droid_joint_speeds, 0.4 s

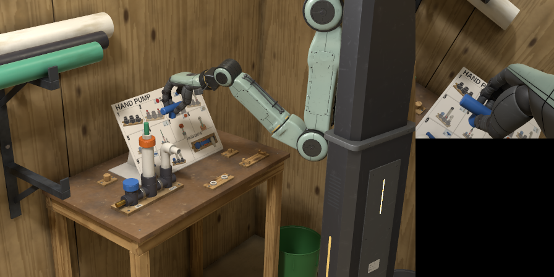R joints -33 -5 135 -17 -69 16, 520 237 1059, 41 13 -90, 87 22 43, 18, tips 19 38 148, 31 75 149, 8 75 149, -14 52 68. Torso joints 716. Base. Camera -1163 1301 1801, 75 -53 -40, -58 -81 0

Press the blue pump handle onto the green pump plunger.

[-0.67, 0.37, -0.06, -0.58, -0.54, 0.31, 0.97, 0.000, -0.008, 0.005, 0.001, 0.005, 0.003, 0.000, 0.005, 0.003, 0.000, 0.000, 0.000, 0.000, 0.000, 0.000, 0.000]
